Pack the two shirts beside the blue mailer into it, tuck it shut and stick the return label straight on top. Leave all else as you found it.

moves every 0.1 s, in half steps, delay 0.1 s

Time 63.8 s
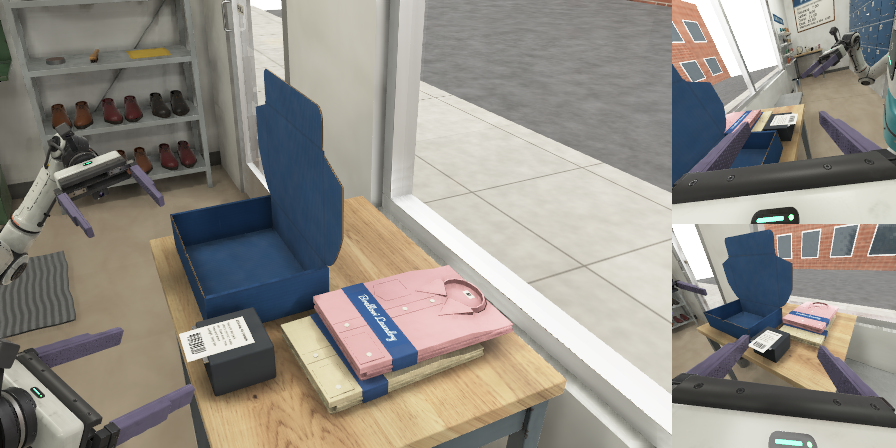C529 R440631385549534580580519443128e391668289 L403625475565522427424512436128e316668504

hold
R500496500 L500496500
R500486500e500486500 L500486500e500486500
R500472500e497472500 L500472500e499472498
R500460500e500460500 L500460500e500460500
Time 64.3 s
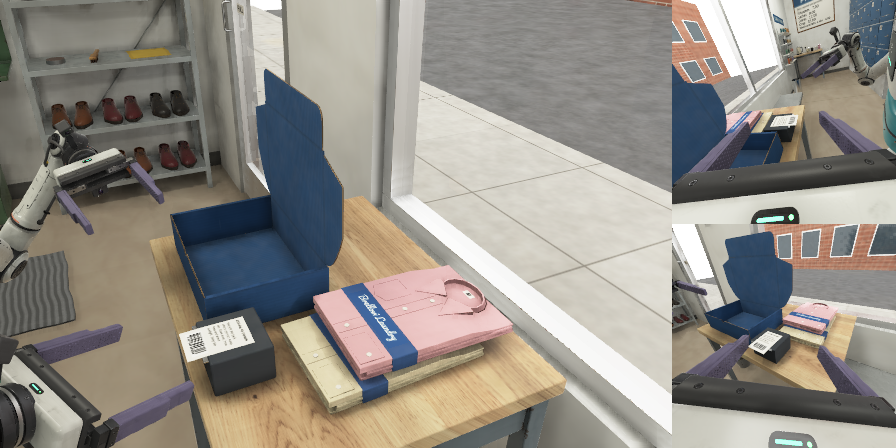C529 R440627385549534580580519443128e392664289 L403621475565522427424512436128e316665504

R500452500e506454501 L500452500e502454506
R500448500e508452501 L500448500e503454508
R500454500e506456501 L500454500e502458503
R500460500e500460500 L500460500e500460500
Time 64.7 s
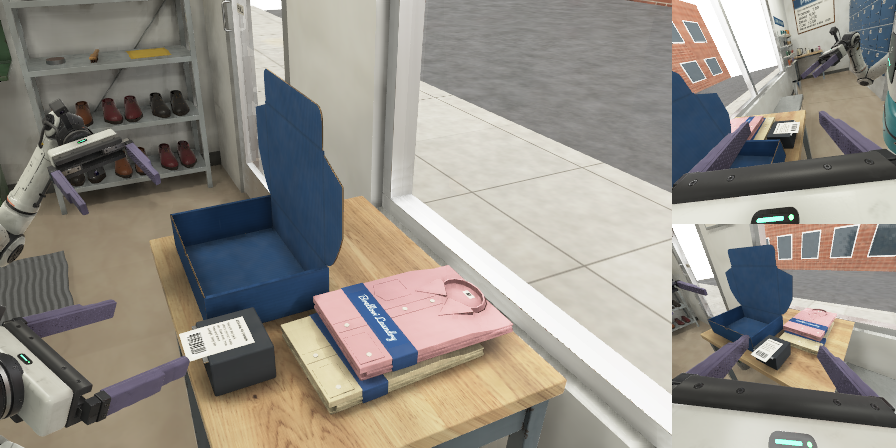C529 R440616385549535580580519443128e393654290 L403610475565522428425512436128e316655505

R500460500e500460500 L500460500e499460498
R500460500e499460498 L500460500e499460498
R500460500e497460500 L500462500e499460498
R500460500e497460500 L500460500e499460498
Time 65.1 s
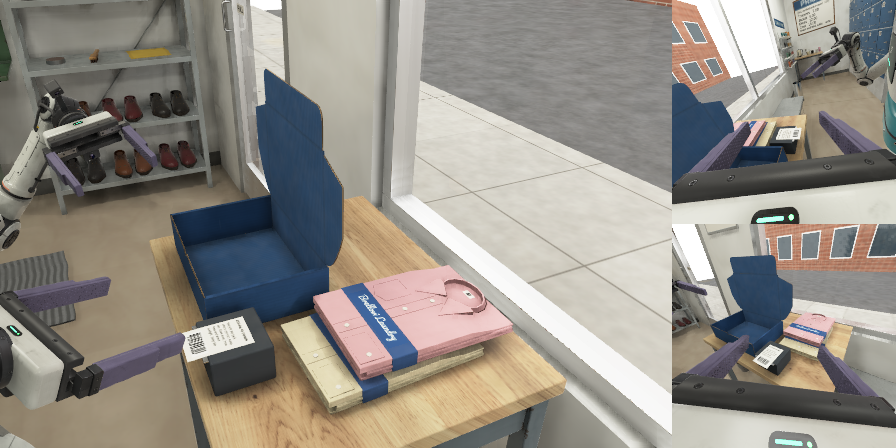C529 R440608385549535580580519443128e393645290 L403602475565522427424512436128e316646505

R500460500e498460501 L500460500e500460500
R500462500e497462500 L500462500e499462498
R500460500e499460498 L500460500e500460500
R500464500e494462499 L500464500e499462496
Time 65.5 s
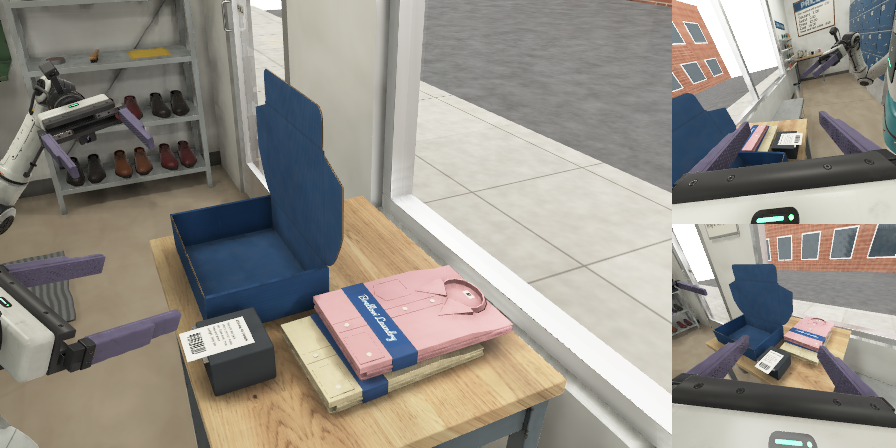C529 R440598385549534580580519443128e393637290 L403592475565522427424512436128e316637505

R500476500e489472498 L500476500e496470491
R500488500e492486499 L500490500e497486492
hold
hold
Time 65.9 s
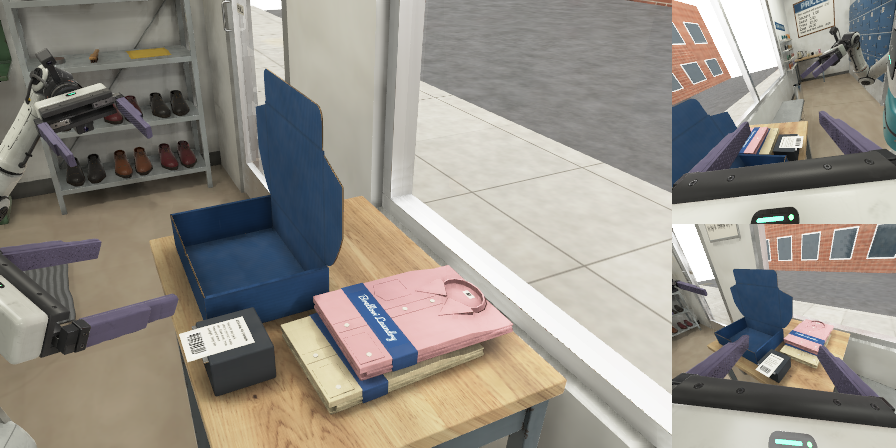C529 R440596385549534580580519443128e391633289 L403590475565522427424512436128e315633503

hold
R500500500
hold
B501500495
B503500486
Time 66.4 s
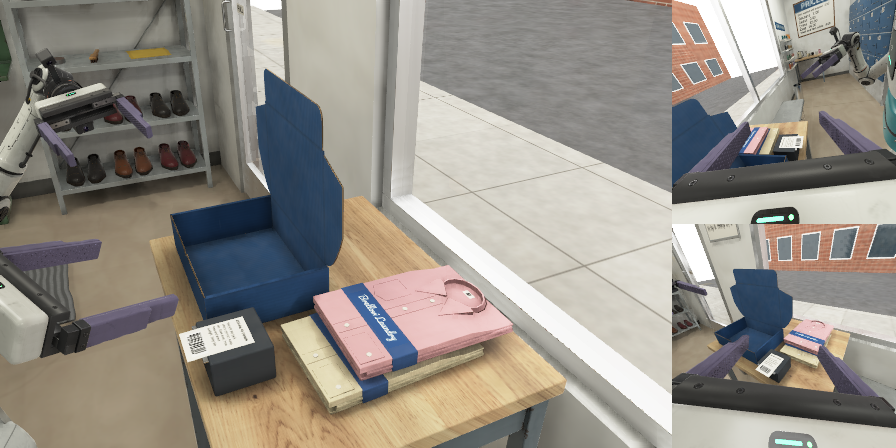C529 R440596385549534580580519443128e391633289 L403590475565522427424512436128e316633504

B506500475
R502500499 L502500499 B509500464
B512499454
R500500497 L503500498 B513499446
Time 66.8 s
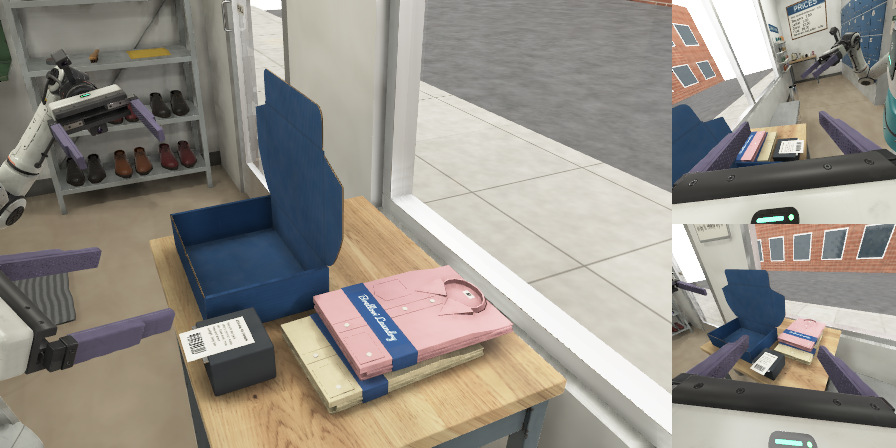C529 R443596376556534575575519436128e384633284 L413590468559522422419512442128e332633505

B515499438
B516499432
B518499427
B518499424
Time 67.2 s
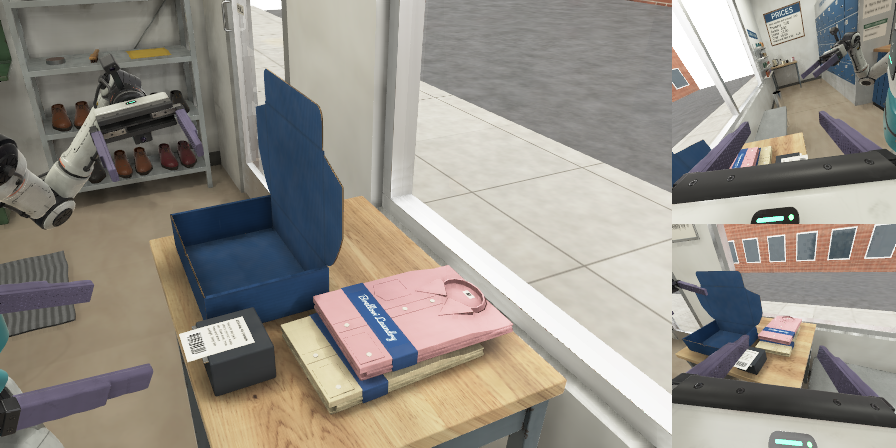C529 R444596351571534561559519421128e368633275 L437590448540522411408512462128e362633502

B519499422
B519499422
B519499423
L500500500500500500500 B518498426
